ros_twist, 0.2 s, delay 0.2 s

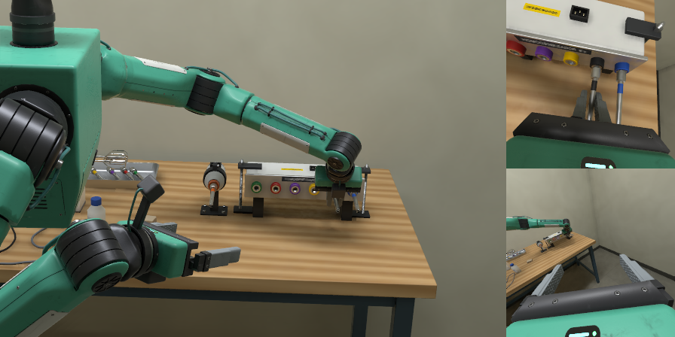R 348 -358 371, 63 74 -25, 76 -65 -1, 110. L 684 501 92, 4 56 -83, 100 -7 1, 15. Base. Camera 351 -1461 883, 6 94 -34, 100 -5 4

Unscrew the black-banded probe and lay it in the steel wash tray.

right_twist: {linear: {x: 0.000, y: 0.000, z: 0.000}, angular: {x: 0.00, y: 0.00, z: 0.00}}
right_gripper: {position: 0.110}
left_twist: {linear: {x: 0.000, y: 0.000, z: 0.000}, angular: {x: 0.00, y: 0.00, z: 0.00}}
left_gripper: {position: 0.013}
cmd_vel: {linear: {x: 0.000, y: 0.000}, angular: {z: 0.00}}
